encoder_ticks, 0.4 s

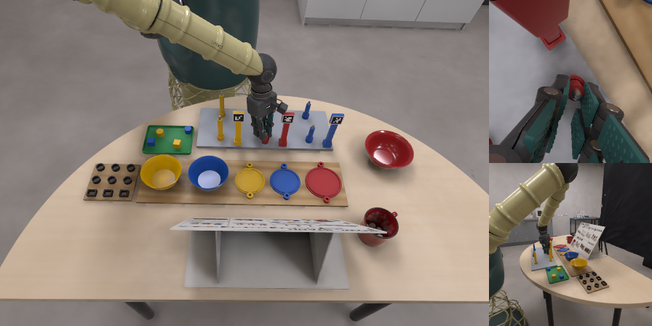R joints 134 23 50 131 -76 -49 73, 538 -1 50, 14 5 -99, 32 -95 0, 14. Torso joints 416. Camera 1148 -331 827, -53 24 -81, 36 93 4
3575,2306,2619,3535,1180,1485,2876,14,416

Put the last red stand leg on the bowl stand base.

3575,2306,2619,3535,1179,1485,2876,35,416
